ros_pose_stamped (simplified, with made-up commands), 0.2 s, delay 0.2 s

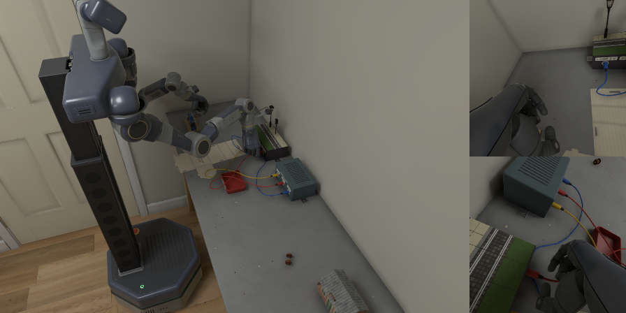R 590 -37 43, 19 28 -94, -14 -94 -31, 10, tips 18 29 107, 17 65 108, 7 43 74, -10 40 66, -21 39 60. L 397 198 138, 7 -26 -96, -81 -57 9, 10, tips 18 -29 106, 18 -65 107, 7 -43 75, -10 -40 66, -21 -39 60. Base. Camera 131 -1127 1020, 24 72 -65, 95 -32 -1
right_pose: {position: {x: 0.5899, y: -0.0373, z: 0.0430}, orientation: {x: -0.982, y: 0.082, z: -0.082, w: 0.150}}
right_gripper: {position: 0.0100}
right_thumb: {thumb_x: 0.0175, thumb_y: 0.0291, thumb_z: 0.1066}
right_index: {index_x: 0.0175, index_y: 0.0647, index_z: 0.1078}
right_middle: {middle_x: 0.0066, middle_y: 0.0434, middle_z: 0.0736}
right_ring: {ring_x: -0.0099, ring_y: 0.0401, ring_z: 0.0662}
right_little: {little_x: -0.0214, little_y: 0.0386, little_z: 0.0599}
left_pose: {position: {x: 0.3970, y: 0.1977, z: 0.1381}, orientation: {x: 0.883, y: -0.451, z: 0.091, w: 0.098}}
left_gripper: {position: 0.0097}
left_thumb: {thumb_x: 0.0176, thumb_y: -0.0291, thumb_z: 0.1062}
left_index: {index_x: 0.0176, index_y: -0.0646, index_z: 0.1074}
left_middle: {middle_x: 0.0065, middle_y: -0.0430, middle_z: 0.0746}
left_ring: {ring_x: -0.0096, ring_y: -0.0403, ring_z: 0.0658}
left_little: {little_x: -0.0209, little_y: -0.0394, little_z: 0.0597}
base: {forward: 0.0000, left: 0.0000, turn_left: 0.000}

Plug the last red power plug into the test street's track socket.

right_pose: {position: {x: 0.5503, y: -0.0791, z: 0.0785}, orientation: {x: -0.978, y: -0.019, z: -0.163, w: 0.129}}
right_gripper: {position: 0.0101}
right_thumb: {thumb_x: 0.0178, thumb_y: 0.0285, thumb_z: 0.1065}
right_index: {index_x: 0.0173, index_y: 0.0644, index_z: 0.1077}
right_middle: {middle_x: 0.0066, middle_y: 0.0435, middle_z: 0.0738}
right_ring: {ring_x: -0.0100, ring_y: 0.0401, ring_z: 0.0656}
right_little: {little_x: -0.0212, little_y: 0.0386, little_z: 0.0600}
left_pose: {position: {x: 0.3971, y: 0.1975, z: 0.1381}, orientation: {x: 0.883, y: -0.451, z: 0.091, w: 0.098}}
left_gripper: {position: 0.0099}
left_thumb: {thumb_x: 0.0177, thumb_y: -0.0284, thumb_z: 0.1063}
left_index: {index_x: 0.0174, index_y: -0.0644, index_z: 0.1073}
left_middle: {middle_x: 0.0065, middle_y: -0.0431, middle_z: 0.0748}
left_ring: {ring_x: -0.0097, ring_y: -0.0403, ring_z: 0.0658}
left_little: {little_x: -0.0216, little_y: -0.0395, little_z: 0.0590}
base: {forward: 0.0002, left: 0.0001, turn_left: 0.000}
